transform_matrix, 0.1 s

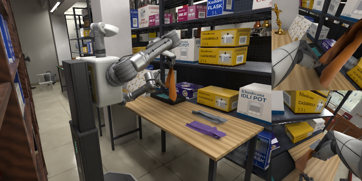R 686 41 367, 16 7 -99, 42 -91 0, 0, tips 17 40 135, 19 53 135, 7 48 68, -11 47 60. L 650 96 192, 72 -25 -65, -33 -94 0, 0, tips 17 -43 135, 18 -54 135, 7 -48 69, -11 -45 62. Base. Camera -340 -1016 597, 51 82 -28, 84 -54 -6
right matrix: 0.892 0.424 0.156 0.686 0.418 -0.906 0.072 0.041 0.172 0.001 -0.985 0.367; gripper: 0.000; thumb: 0.017 0.040 0.135; index: 0.019 0.053 0.135; middle: 0.007 0.048 0.068; ring: -0.011 0.047 0.060
left matrix: 0.610 -0.330 0.720 0.650 -0.213 -0.944 -0.252 0.096 0.763 0.000 -0.646 0.192; gripper: 0.000; thumb: 0.017 -0.043 0.135; index: 0.018 -0.054 0.135; middle: 0.007 -0.048 0.069; ring: -0.011 -0.045 0.062
base: 0.000 0.000 0.000

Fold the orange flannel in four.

right thumb: 0.020 0.068 0.124; index: 0.023 0.029 0.123; middle: 0.007 0.048 0.067
left thumb: 0.020 -0.070 0.124; index: 0.023 -0.030 0.123; middle: 0.007 -0.048 0.068; ring: -0.011 -0.046 0.061
